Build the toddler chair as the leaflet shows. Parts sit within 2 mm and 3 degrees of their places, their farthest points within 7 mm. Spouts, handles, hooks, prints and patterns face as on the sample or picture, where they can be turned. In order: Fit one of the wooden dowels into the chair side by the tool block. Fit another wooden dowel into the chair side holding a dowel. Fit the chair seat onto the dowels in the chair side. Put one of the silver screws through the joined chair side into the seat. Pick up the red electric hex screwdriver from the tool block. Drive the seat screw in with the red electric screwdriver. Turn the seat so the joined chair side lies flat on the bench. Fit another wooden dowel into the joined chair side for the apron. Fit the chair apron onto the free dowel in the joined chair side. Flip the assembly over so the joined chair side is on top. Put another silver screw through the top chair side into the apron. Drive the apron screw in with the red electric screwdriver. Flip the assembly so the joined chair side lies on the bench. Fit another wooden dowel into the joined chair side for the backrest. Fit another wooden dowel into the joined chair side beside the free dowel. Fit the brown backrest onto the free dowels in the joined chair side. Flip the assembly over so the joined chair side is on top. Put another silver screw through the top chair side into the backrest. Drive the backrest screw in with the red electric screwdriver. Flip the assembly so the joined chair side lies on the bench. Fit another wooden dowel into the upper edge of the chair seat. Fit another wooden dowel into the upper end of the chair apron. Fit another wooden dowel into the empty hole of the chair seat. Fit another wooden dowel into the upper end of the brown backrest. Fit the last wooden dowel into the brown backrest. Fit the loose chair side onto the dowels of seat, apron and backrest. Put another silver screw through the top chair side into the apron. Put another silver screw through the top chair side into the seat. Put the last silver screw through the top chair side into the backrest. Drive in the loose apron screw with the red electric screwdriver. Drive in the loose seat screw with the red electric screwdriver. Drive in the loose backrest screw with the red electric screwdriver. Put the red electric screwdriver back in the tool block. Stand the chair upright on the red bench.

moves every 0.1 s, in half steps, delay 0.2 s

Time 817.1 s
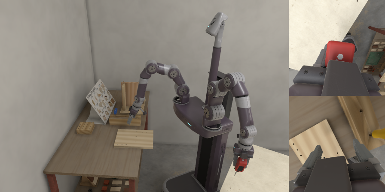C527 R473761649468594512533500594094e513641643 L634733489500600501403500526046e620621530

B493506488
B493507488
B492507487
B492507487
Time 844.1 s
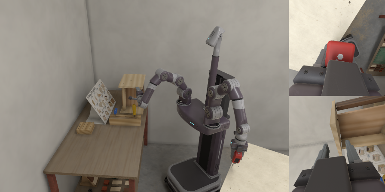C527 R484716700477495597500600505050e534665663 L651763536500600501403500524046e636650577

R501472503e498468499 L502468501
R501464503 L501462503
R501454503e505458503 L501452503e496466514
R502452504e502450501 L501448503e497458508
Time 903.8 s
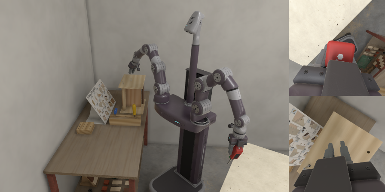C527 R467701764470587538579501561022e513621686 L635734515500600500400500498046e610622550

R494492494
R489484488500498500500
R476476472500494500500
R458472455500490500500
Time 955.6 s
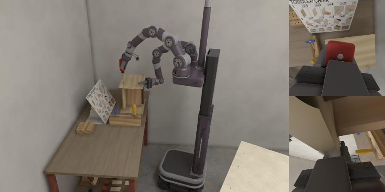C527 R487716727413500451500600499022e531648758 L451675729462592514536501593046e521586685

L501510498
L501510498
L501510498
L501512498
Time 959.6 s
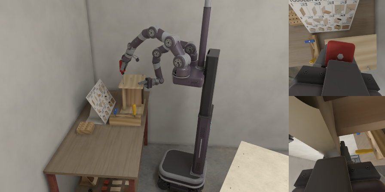C527 R487716727413500451500600499022e531648758 L451678729462592513535501594046e520587686

hold
hold
L503506499
hold
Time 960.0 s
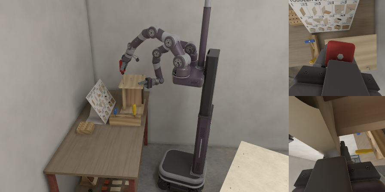C527 R487716727413500451500600499022e531648758 L451678729462592513535501594046e520587686

hold
L501508498
hold
hold
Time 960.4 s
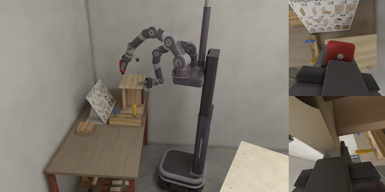C527 R487716727413500451500600499022e531648758 L451678729462592513536501593046e520587686

L501510498
hold
hold
L501510498
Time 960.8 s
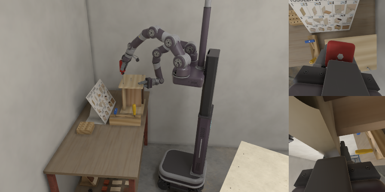C527 R487716727413500451500600499022e531648758 L451678729462592513535501594046e520587686

L501512498
hold
hold
L501512498
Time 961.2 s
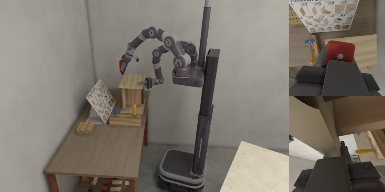C527 R487716727413500451500600499022e531648758 L451678729462592513535501594046e520587686

L501514498
hold
hold
L501514498
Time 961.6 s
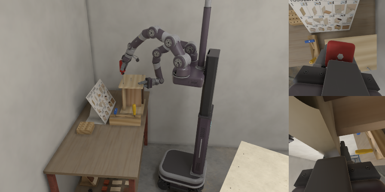C527 R487716727413500451500600499022e531648758 L451678729462592513535501594046e520588686

hold
L501514498
hold
L501514498
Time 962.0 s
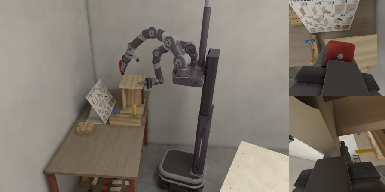C527 R487716727413500451500600499022e531648758 L451678729462592513535501594046e520588686

L501516498
hold
hold
L501516498
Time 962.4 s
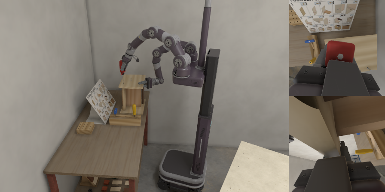C527 R487716727413500451500600499022e531648758 L451679729462592513535501594046e520588686

hold
L501516498
L501516498
L501516498
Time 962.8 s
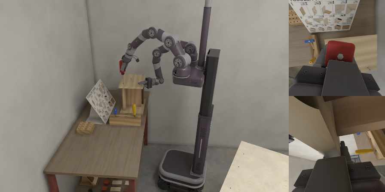C527 R487716727413500451500600499022e531648758 L451679729462592513534501594046e520588686

L501516498
L501516498
hold
L501516498
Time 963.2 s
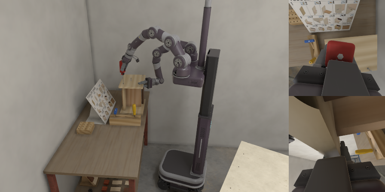C527 R487716727413500451500600499022e531648758 L451679729462592513534501594046e520588686

hold
hold
hold
hold
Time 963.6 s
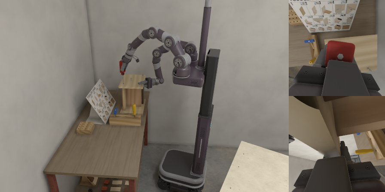C527 R487716727413500451500600499022e531648758 L451679729462592513534501594046e520588686

hold
hold
hold
hold
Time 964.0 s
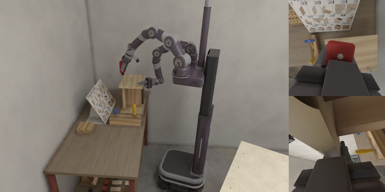C527 R487716727413500451500600499022e531648758 L451680729462592513534501594046e520588687

hold
hold
hold
hold
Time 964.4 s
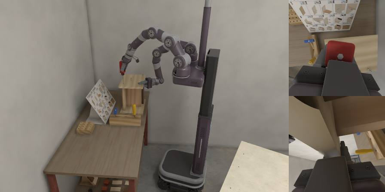C527 R487716727413500451500600499022e531648758 L451680729462592513534501594046e520589687

hold
hold
hold
hold
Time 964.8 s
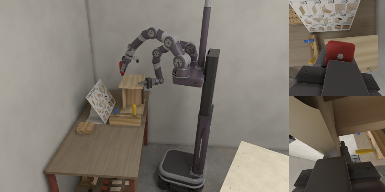C527 R487716727413500451500600499022e531648758 L451680729462592513534501594046e519589687

hold
hold
hold
hold
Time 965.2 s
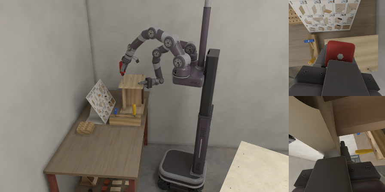C527 R487716727413500451500600499022e531648758 L451681729462592513533501594046e519589687

hold
hold
L503504499
hold
hold
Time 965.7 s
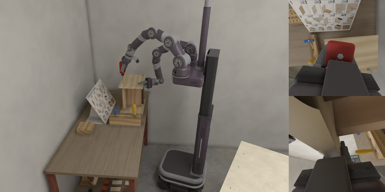C527 R486716727413500451500600499022e531648758 L451681729462592513533501594046e519589687

L503506499
hold
hold
hold
L503508499
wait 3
L503506499
L503502499
L503494499
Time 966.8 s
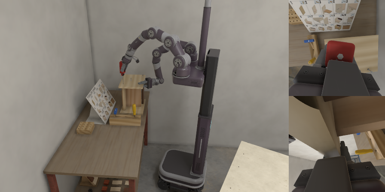C527 R487716727413500451500600499022e531648758 L451681729462592513533501594046e519589687

L503482499
L503466499
L506448499
L507434497
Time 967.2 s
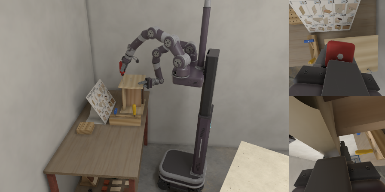C527 R486716727413500451500600499022e531648758 L451681729462592513534500594046e520589686

L505430496
L507460497
L503474499
hold
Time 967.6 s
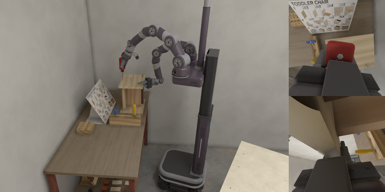C527 R486716727413500450501600499022e531648759 L451672729462592514537501593046e522583684

L502494497
hold
hold
hold
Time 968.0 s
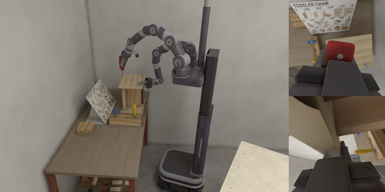C527 R486716727413500450500600499022e531648759 L451668729462592513537502593046e523582684

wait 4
L515492503500506500500
L526488512500512500500
L541484525501520503500
L553482535501528503500
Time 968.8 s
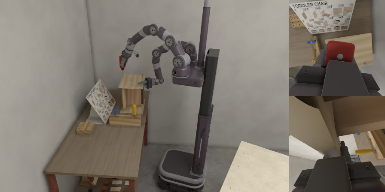C527 R486716727413500450500600499022e531648759 L452668730463592515540501592046e523582684

L560484540500532500500
L560490540500532500500
L547498531500526500500
L533504519500516500500
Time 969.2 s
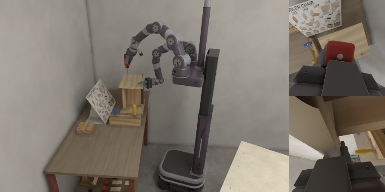C527 R486716727413500450500600499022e531648759 L462666737465591521556502583046e528578685

L518508509500508500500
L509508501
hold
hold
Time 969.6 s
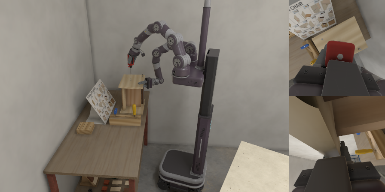C527 R486716727413500450500600499022e531648759 L468667743469592525567502575046e531578686

L502496497502500501500
hold
hold
L504496501
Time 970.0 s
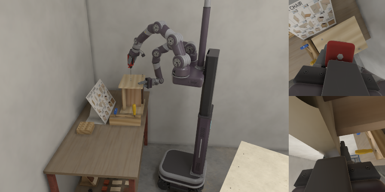C527 R486716727413500450500600499022e531648759 L468668743469592525567502574046e530578686

L505498503
L506500506
L506502509
L505504511
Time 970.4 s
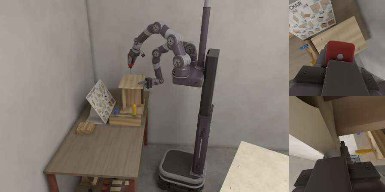C527 R486716727413500450500600499022e531648759 L468668743469592525567502574046e530579687

L505506511
L506504506
L505498503
L504496501
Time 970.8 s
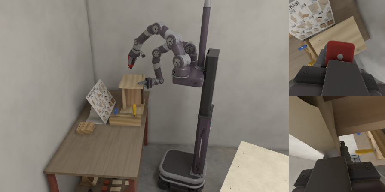C527 R486716727413500450500600499022e531648759 L469671746469592525567502574046e530581689

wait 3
L504496498
L504498498
L501500498
L500500500
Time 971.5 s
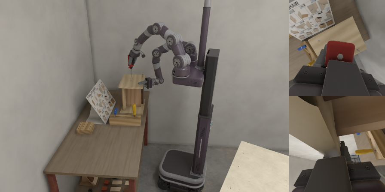C527 R486716727413500450500600499022e531648759 L469671747469591526567502574046e529581689

L500502500
L502502501
L502502501
L501502498
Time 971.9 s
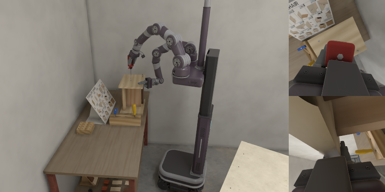C527 R486716727413500450500600499022e531648759 L468672748469592526567502574046e529582690

L501502498
L504502498
L504502498
L505502496
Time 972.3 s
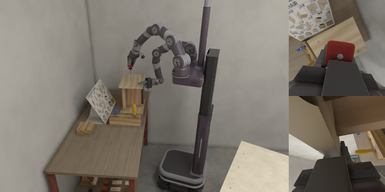C527 R486716727413500450500600499022e531648759 L468674748469591526567502574046e528583691

L505504496
hold
hold
L503506495
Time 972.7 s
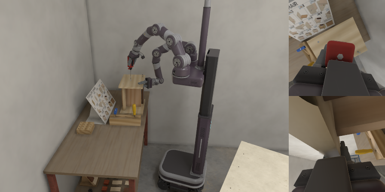C527 R486716727413500450500600499022e531648759 L468674748468591526567502574046e528583691

hold
L504508498
hold
hold
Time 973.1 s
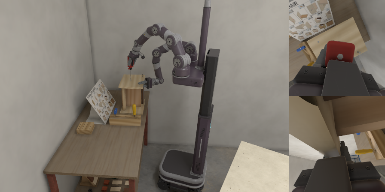C527 R486716727413500450500600499022e531648759 L468674748468591526566502575046e528584691

hold
L504508498
hold
hold
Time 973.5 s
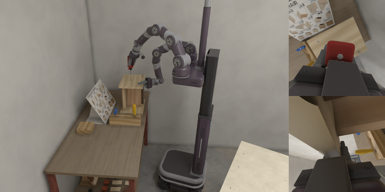C527 R486716727413500450500600499022e531648759 L468674748468591526566502575046e528584691

L504508498
hold
hold
hold
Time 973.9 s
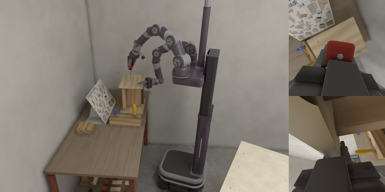C527 R486716727413500450500600499022e531648759 L468674748468591525566502575046e528584691

hold
hold
hold
hold
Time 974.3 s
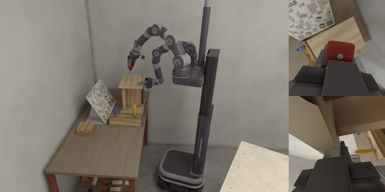C527 R486716727413500450500600499022e531648759 L468675748468591525566502575046e528584691

hold
hold
hold
hold
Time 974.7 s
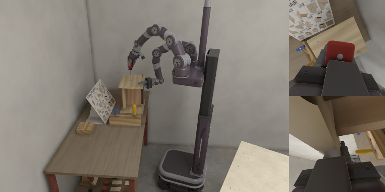C527 R486716727413500450500600499022e531648759 L468675748468591525566502575046e528584691

hold
hold
hold
hold
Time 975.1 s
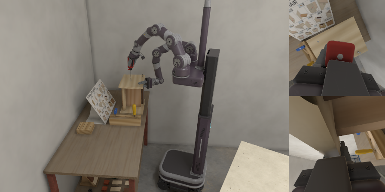C527 R486716727413500450500600499022e531648759 L468675748468591525566502575046e528584691

hold
hold
L504502498
hold
